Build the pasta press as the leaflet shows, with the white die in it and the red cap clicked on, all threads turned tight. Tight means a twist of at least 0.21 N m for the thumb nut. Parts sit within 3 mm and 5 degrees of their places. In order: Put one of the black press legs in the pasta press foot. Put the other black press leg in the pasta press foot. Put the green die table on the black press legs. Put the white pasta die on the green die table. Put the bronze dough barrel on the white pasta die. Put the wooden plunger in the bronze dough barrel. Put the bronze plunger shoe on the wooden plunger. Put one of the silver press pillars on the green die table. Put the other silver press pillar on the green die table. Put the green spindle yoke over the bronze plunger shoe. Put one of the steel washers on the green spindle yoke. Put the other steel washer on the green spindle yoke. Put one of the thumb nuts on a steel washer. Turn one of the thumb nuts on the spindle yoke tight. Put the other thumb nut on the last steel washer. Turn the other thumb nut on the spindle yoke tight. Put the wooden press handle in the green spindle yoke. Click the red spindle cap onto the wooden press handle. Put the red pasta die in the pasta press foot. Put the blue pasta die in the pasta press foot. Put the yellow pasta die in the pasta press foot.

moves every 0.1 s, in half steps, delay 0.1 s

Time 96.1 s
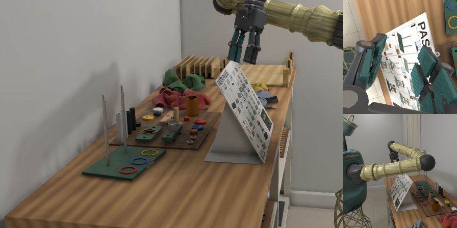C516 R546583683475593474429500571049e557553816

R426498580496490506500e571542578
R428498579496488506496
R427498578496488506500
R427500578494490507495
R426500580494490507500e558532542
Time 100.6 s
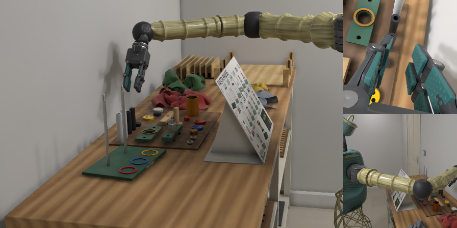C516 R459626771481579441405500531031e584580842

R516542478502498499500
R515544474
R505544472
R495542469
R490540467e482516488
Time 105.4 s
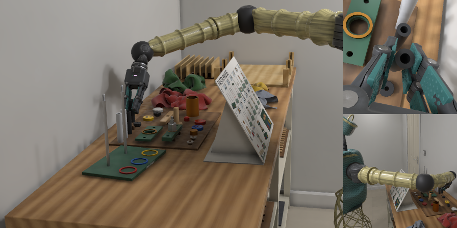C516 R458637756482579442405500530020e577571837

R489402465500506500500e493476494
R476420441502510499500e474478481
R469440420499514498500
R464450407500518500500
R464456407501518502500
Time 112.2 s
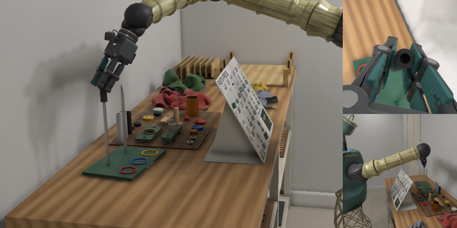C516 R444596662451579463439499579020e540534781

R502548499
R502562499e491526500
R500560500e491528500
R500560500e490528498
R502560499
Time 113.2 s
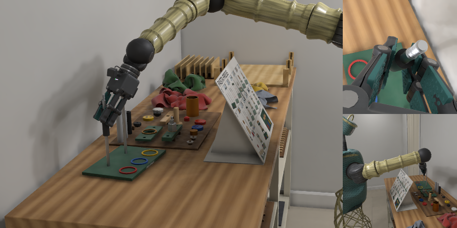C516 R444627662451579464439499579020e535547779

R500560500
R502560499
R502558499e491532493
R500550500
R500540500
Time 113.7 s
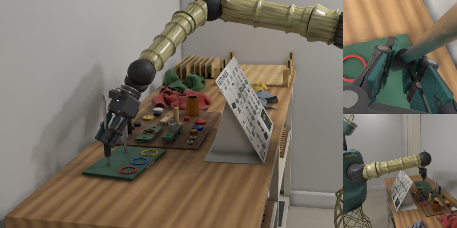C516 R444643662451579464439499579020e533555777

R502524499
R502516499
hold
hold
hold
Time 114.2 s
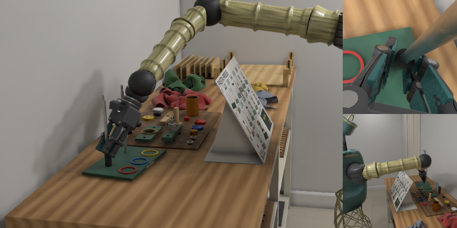C516 R444648662451579464439499579020e532556776

R501498497500500500510
R501498497500500500508
hold
R500500500
hold
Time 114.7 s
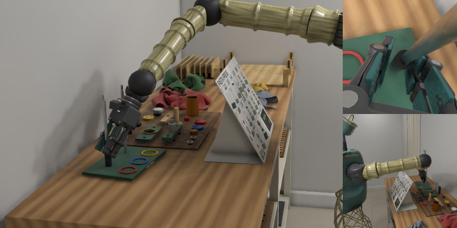C516 R444648662451579464439499579028e532556776

hold
hold
R516476511
R531452521
R544430531e532464554
R549420533e536464557
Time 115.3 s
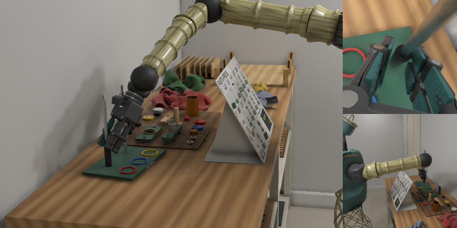C516 R448642665451579463439499579028e536551783

R540410526e538456551
R528400518e532450534
R514396507e524456520
R505392502e520456511
R500392504e520458511
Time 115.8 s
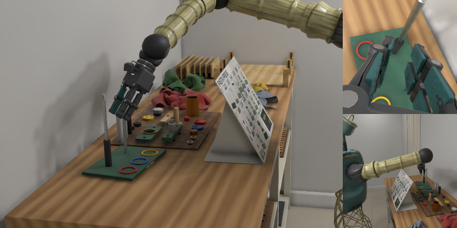C516 R456616671451579463439499579028e544539792

R500396515500496500500e522466516
R502410540500490500500e532482538
R504430570500486500500e541500559
R505458592500482500500e546518571
R505488601500478500500e549536577
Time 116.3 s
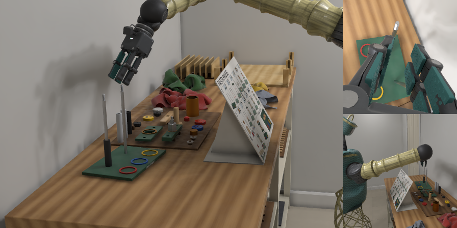C516 R456592682454579460433499574028e553536805

R503514601500478500500e545548572
R503536597500480500500e541552565
R505554592500482500500e537552556
R504558585500482500500e537550549
R505562583499482498500e534550544
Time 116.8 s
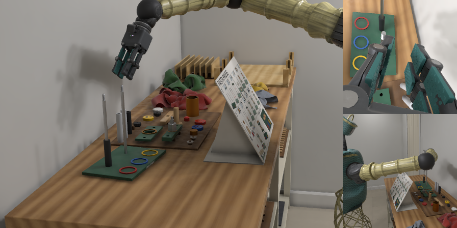C516 R457600708463579452420499560028e564549823

R505562583501482497500e535548541
R504562585502482499500
R506562585500482500500
R506564585500482500500
R505564583500482500500
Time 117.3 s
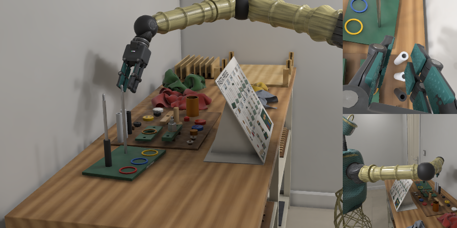C516 R457617732472579446411500545028e572561832

R505562583500482500500
R505562581502484499500e521534517
R505558561502488499500
R503552538500492500500
R500534515501496502500
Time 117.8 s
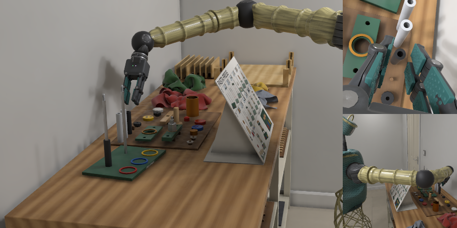C516 R458634752481579442405500532028e576569836

R501518502
hold
hold
hold
hold
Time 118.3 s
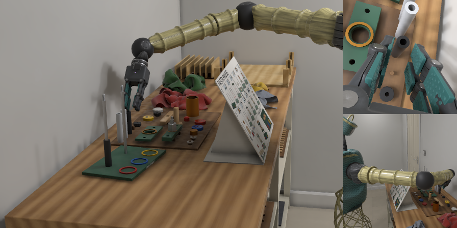C516 R458638753481579442405500531028e576569836

R496514491499498498500
R494528481
R491534474
R492532473
R493528475
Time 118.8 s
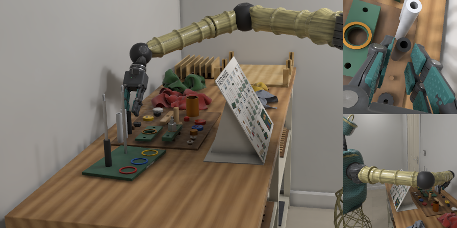C516 R456644749482579442405501530028e572571833

R495526478
R495518485
R498510490
R499502494
hold
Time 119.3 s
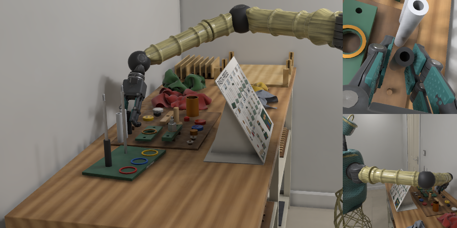C516 R455650745482579442405501530028e569572831

hold
R500500500500500500481
hold
hold
hold
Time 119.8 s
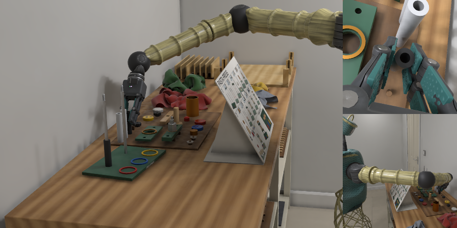C516 R455650745482579442405501530020e569572831

hold
hold
R501480497
R501458497e509492507
R502430499e509484507
R503410497e512478508
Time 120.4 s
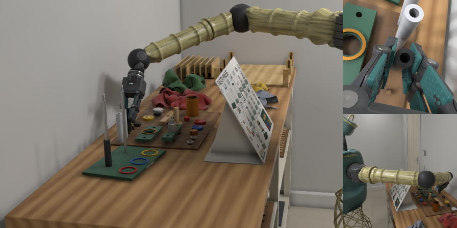C516 R455644745482579442405501530020e571570832

R502396488500502500500
R499392478500504500500
R499400459500508500500
R500410439502512499500
R500422424502516499500e480466480
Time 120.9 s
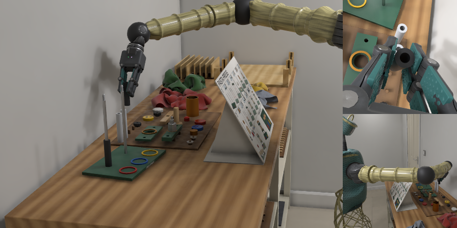C516 R455617739479579443406500535020e571560831

R500432415500518500500
R498438411498520501500
R499434409498520501500
R501438408500520500500e471454463
R499438409500520500500e468452457
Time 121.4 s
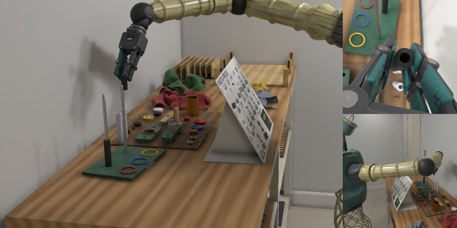C516 R455598716469579448414500551020e564549822

R500444406500520500500e465448450
R499448407500520500500e466448447
R501468417501518502500e470458452
R502488434501514502500
R500502465
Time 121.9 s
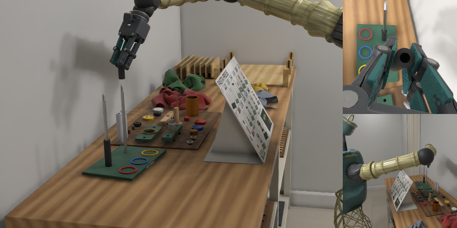C516 R456587692460580455425499566020e556536809

R500508489
hold
hold
hold
hold
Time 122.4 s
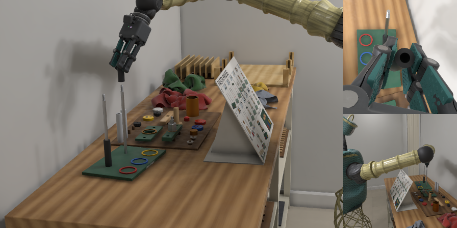C516 R456588689459579455426499567020e555536808

R500500500500502500500
R500502500
R502506499
R501508497
R501508497
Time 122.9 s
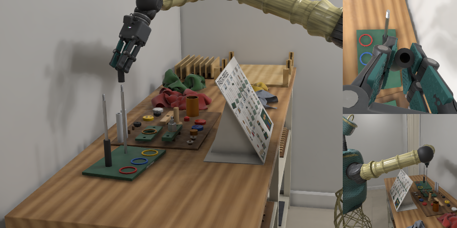C516 R456589689458579456426499568020e555536808

R502510499
R502510499
R500510500
R500508500
R502508499
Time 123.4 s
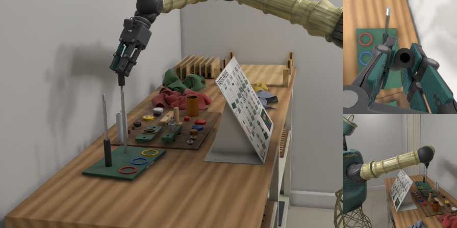C516 R456591689459579456426499568020e555537808

R501508497
R501510497
R501510497
R502508499
R500508500
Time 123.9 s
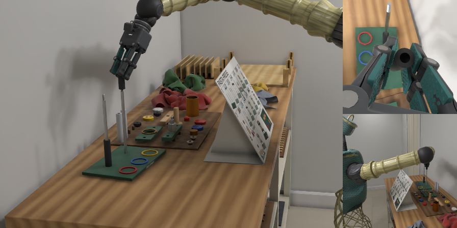C516 R456594689458579456426499568020e555538808

R500508500
R502510499e496512502
R502508499
hold
hold
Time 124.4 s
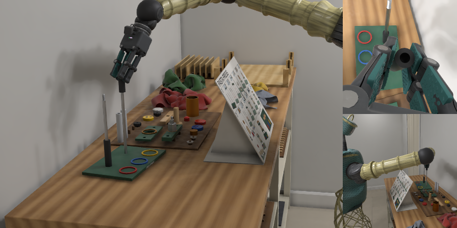C516 R456597690458579456426499568020e554539809

R501498497
hold
hold
R500522500
R502546499
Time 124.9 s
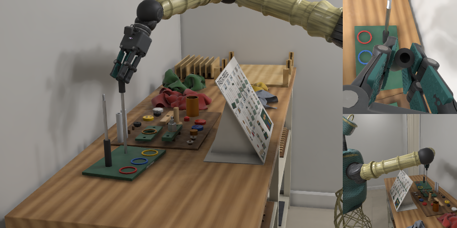C516 R456598689459579456426499568020e554540808

R501560497
R499560498e491526500
R500560500
R502562499
R502560499
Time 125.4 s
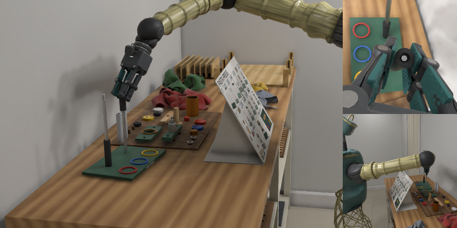C516 R456615689459579456426499568020e552545808

R501560497
R502560499e489526496
R502562499
R500560500
R499558498
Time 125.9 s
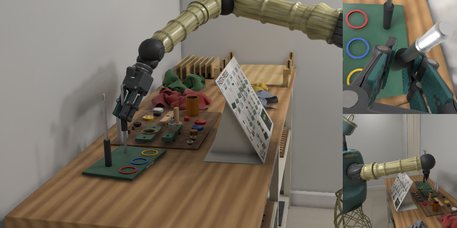C516 R456632689459579456426499568020e549551806

R501558497e491524495
R502560499e491526495
R500550500e491522493
R499538498
R501524497
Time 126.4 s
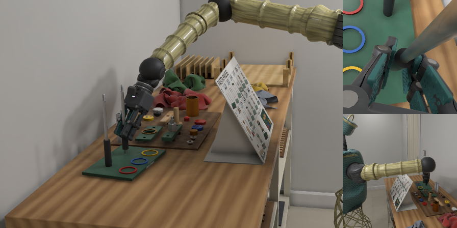C516 R456646690458579455426499568020e547557805

R501516497
hold
hold
hold
R502500499500500500510
R502498499500500500508
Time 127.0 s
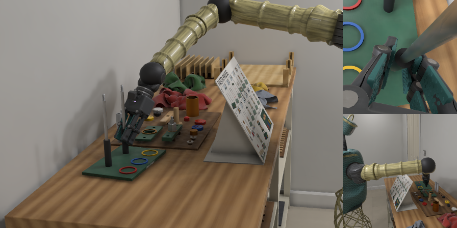C516 R456648689458579456426499568020e547557804

hold
hold
R499500498
hold
hold
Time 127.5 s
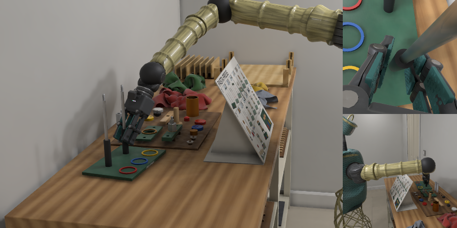C516 R456648689459579455426499568028e546557804

hold
R514478511
R526454524
R538432536e543484549
R542424541501498497503
R535422539503496497500
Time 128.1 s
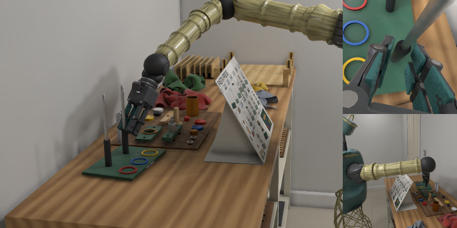C516 R462638696458579456426499568028e555553814

R527428536506494493516
R522464541512488488500
R517500545519482483514
R513520549520478480500e497506499
R511522550522478480509e494508496
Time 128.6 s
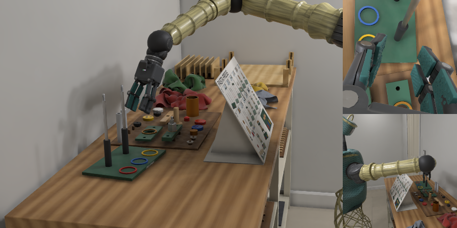C516 R468628707471587461419500559057e560550819

R513522551522478481500
R517520549525478483504
R515520550525478483500
R513522549525480483500
R513522551526480484500
